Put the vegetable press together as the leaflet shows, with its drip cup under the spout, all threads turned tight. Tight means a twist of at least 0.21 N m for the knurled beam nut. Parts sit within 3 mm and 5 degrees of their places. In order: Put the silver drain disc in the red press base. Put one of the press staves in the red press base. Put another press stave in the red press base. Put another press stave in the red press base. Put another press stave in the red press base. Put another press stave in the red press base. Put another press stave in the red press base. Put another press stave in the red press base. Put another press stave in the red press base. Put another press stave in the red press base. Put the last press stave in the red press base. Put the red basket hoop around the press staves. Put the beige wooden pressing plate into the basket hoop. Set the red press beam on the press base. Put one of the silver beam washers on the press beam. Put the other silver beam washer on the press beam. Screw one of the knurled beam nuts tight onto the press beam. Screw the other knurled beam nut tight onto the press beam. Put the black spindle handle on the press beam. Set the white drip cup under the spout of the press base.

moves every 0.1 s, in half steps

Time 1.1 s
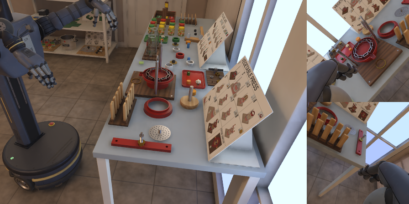C537 R393625447500600500593500462096t515488623i521606624m504606625r487607622l472604602e315613409 L439605555500600500407500538096t515512623i521394624m504394625r487393622l472396602e409593637

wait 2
Li501500500r500511501l500502501
Li502500500m501500500r500542494l502524507
Li502500500m502500500r502563467l506554496
Lr503550448l507561468
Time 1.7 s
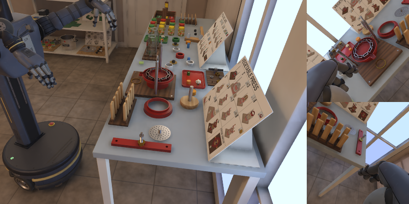C537 R393625447500600500593500462096t515488623i521606624m504606625r487607622l472604602e315613409 L439605555500600500407500538096t515512623i523395624m505394625r488438613l474424609e409593637

Ll505538455
Ll501511465
Ll500500486
Lt500499500m500501500r500500495l501500495
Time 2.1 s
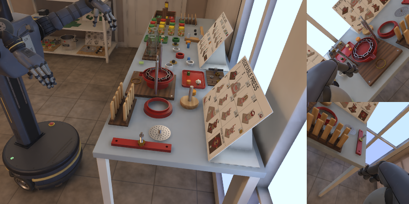C537 R393625447500600500593500462096t515488623i521606624m504606625r487607622l472604602e315613409 L439605555500600500407500538096t515512623i523394624m506394625r490460571l478462563e409593637

L501504488500502500500l501499497
L506510471500506500500l500499497
L512520445500510500500l500499499
L517528420500512500500
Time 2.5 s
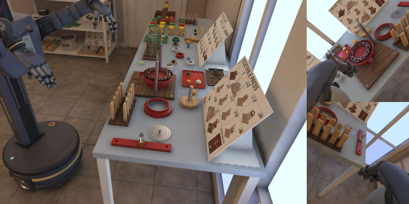C537 R393625447500600500593500462096t515488623i521606624m504606625r487607622l472604602e315613409 L441607549500600500409500542096t515511623i523394624m506395625r490460566l479461560e411593632

L522532402500514500500
L522534396500518500500
L521536394498518499500e527502422
L523538394498518499500e524504419
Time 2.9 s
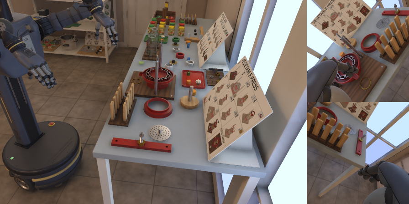C537 R393625447500600500593500462096t515488623i521606624m504606625r487607622l472604602e315613409 L446615527499600500415499552096t515511623i523394624m506395625r490460566l479461560e418593616

L523536394499518498500e520510416
L523536392499518498500t500498501i501502501m500501500e517514413
L523538392498518499500t500486501i500512501m500509500e512516410
L523536392498518499500t500484501i500514501m500512500
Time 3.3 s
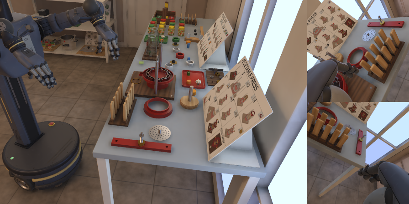C537 R393625447500600500593500462096t515488623i521606624m504606625r487607622l472604602e315613409 L451623503499600501423499564094t515507624i524399626m506397625r490460566l479461560e422596596

L523536394499518498500i500511500m500512500
L523536394499518498500t500490500i500510500m500512500
L522534396498516499500t500486500i500511500m500512500
L521532400498516499500t500485500i500511500m500512500
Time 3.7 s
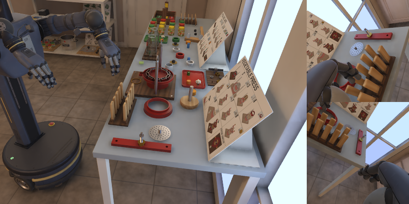C537 R393625447500600500593500462096t515488623i521606624m504606625r487607622l472604602e315613409 L456631480499600501432499573060t515490625i523415626m506414625r490460566l479461560e421601574

L518528418499514498500t500488500i500511500m500512500
L513520441499510498500t500491500i500512500m500512500
L510510467t500496500i500508500
L505502489498502499500t501492498i500505499m500505499r500499499l500500499
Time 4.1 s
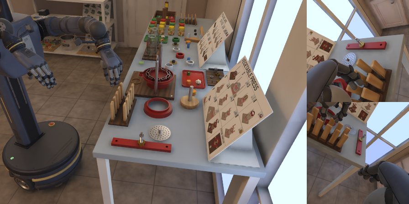C537 R393625446500600500593500462096t515488623i521606624m504606625r487607622l472604602e315613409 L459636466500600501438499579033t515477625i523429626m506428625r490460566l479461560e416605558

L502498499t500498500i500504500m501503500r500499500
Lt500493499i500505499m500504499r500500499
Lt501482495i499511497m500510497r500500497l500500498
Lt500497499i500503499m500502499r499500500l500500501
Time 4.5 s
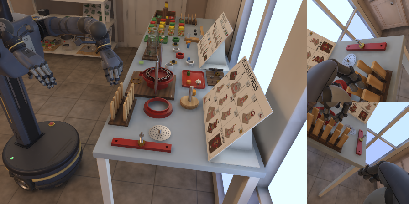C537 R393625447500600500593500462096t515488623i521606624m504606625r487607622l472604602e315613409 L459636466500600500439500579017t515467623i523436624m506434624r490460565l479461559e415605558

Lt500507501i501497501m500498501r500500501l500500501 B500500499
Lt499512503i501494502r500500502 B500500493
B500500482
B500500469
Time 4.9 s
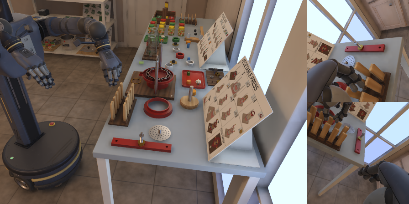C537 R391625445500600500592500460096t515488623i521606624m504606625r487607622l472604602e312613409 L457636463500600500440500580025t515473624i524433625m506433625r490460566l479461559e416605555

R497500497 L495500496 B500500458
L495500496 B500500449
R496500499 L497500497 B500500440
B500500433
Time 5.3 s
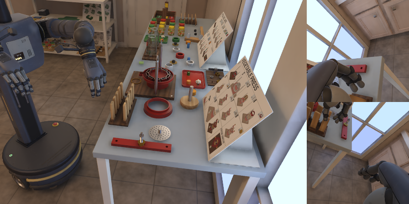C537 R374625433500600500585500447096t515488623i521606624m504606625r487607622l472604602e290613410 L442636440500600500453500588026t515474624i524433625m506433625r490460566l479461560e415605538

B500500428
R498498499 L498498499 B500500425
B500500424
B500500424
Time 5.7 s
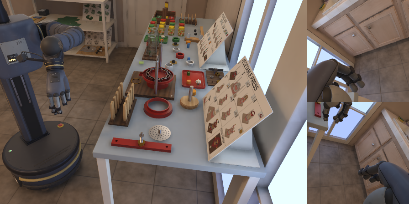C537 R346625420500600500570500429096t515488623i521606624m504606625r487607622l472604602e259613417 L414636412500600500474500597026t515474624i524433625m506433625r490460566l479461560e410605514

B500500427
B500500431
B500500438
B500500445
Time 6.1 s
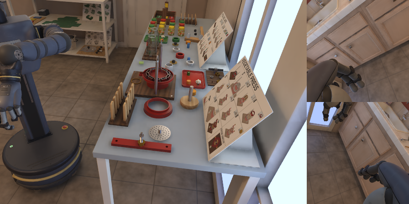C537 R318625415500600500554500416096t515488623i521606624m504606625r487607622l472604602e232613430 L382636392500600500495500600026t515474624i524433625m506433625r490460566l479461560e400605493

B500500455
R504500501 L504500501 B500500466
B500500477
R504500501 L506500502 B500500489
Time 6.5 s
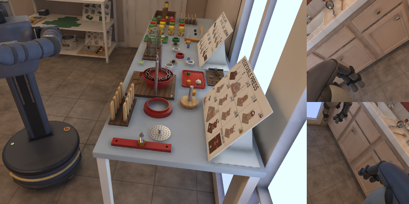C537 R303625414500600500544500410096t515488623i521606624m504606625r487607622l472604602e220613439 L364636385500600500506500600026t515474624i524433625m506433625r490460566l479461560e393605483

R504500501 B503500498
B512500501
L502502499 B522500501
B532500500
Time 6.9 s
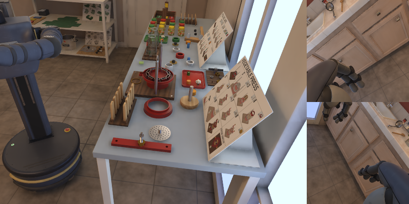C537 R305625411500600500544500410096t515488623i521606624m504606625r487607622l472604602e221613435 L366635381500600500507500600026t515474624i524433625m506433625r490460566l479461560e395605478

B541500500
B550500500
B556500500
B561500500
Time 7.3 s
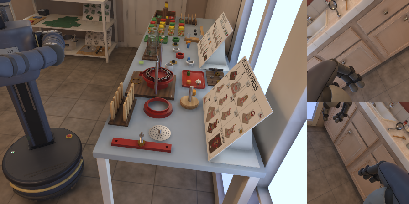C537 R314625391500600500544500410096t515488623i521606624m504606625r487607622l472604602e231613416 L376636362500600500507500600026t515474624i524433625m506433625r490460566l479461560e405605459

B565500500
B567500500
B566500500
B564500500
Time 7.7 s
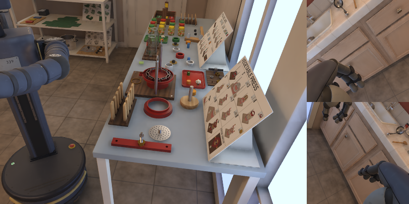C537 R327626365500600500544500410096t515488623i521606624m504606625r487607622l472604602e243613390 L388636335500600500507500600026t515474624i524433625m506433625r490460566l479461560e417605433

B561500500
B556500500
B549500500
B541500500
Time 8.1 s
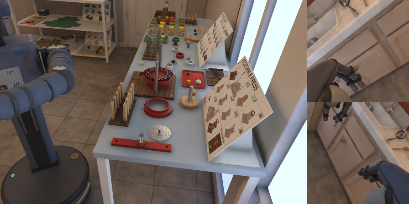C537 R338626342500600500544500410096t515488623i521606624m504606625r487607622l472604602e254613368 L399636313500600501507499600026t515474624i524433625m506433625r490460566l479461560e428605411

B532500500
B522500500
B512500500
B504500502
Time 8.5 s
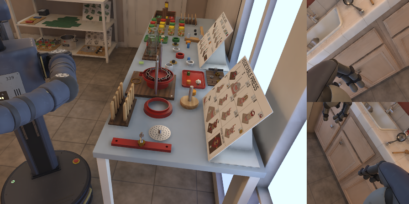C537 R342626333500600500544500410096t515488623i521606624m504606625r487607622l472604602e259613358 L404636303500600501507499600026t515474624i524433625m506433625r490460566l479461560e433605401

B500500509
B499500519
B499500529
R506500500 L506502500 B500500538
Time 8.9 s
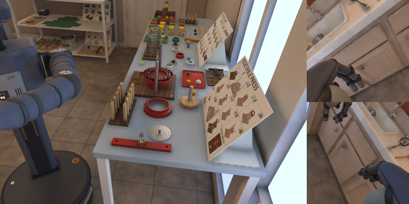C537 R349625334500600500548500412096t515488623i521606624m504606625r487607622l472604602e265613354 L412636307500600500502500600026t515474624i524433625m506433625r490460566l479461560e436605406

L506500502 B500500547
B500500555
B500500561
L501498502 B500500567
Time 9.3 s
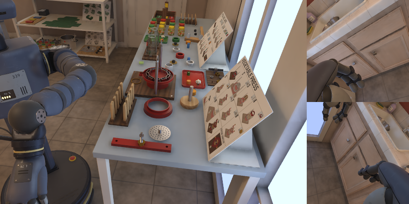C537 R371625336500600500562500421096t515488623i521606624m504606625r487607622l472604602e284613342 L438636320500600500486500599026t515474624i524433625m506433625r490460566l479461560e445605422

R502500501 B500500572
L501500502 B500500576
L501500502 B500500578
B500500579
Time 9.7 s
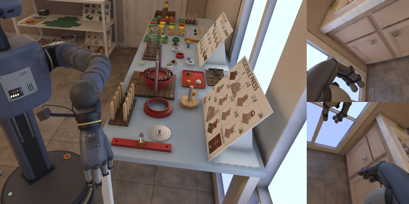C537 R401625345500600500578500438096t515488623i521606624m504606625r487607622l472604602e315613332 L469636345500600500463500593026t515474624i524433625m506433625r490460566l479461560e453605446

B500500580
B500500579
B500500576
B500500572
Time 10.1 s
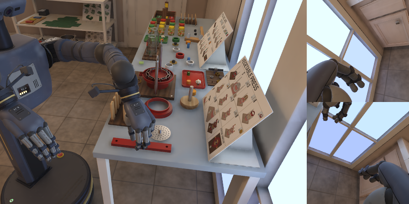C537 R428625362500600500591500458096t515488623i521606624m504606625r487607622l472604602e348613328 L495636378500600500442500582026t515474624i524433625m506433625r490460566l479461560e456605472

B500500568
B500500562
B500500556
B500500548
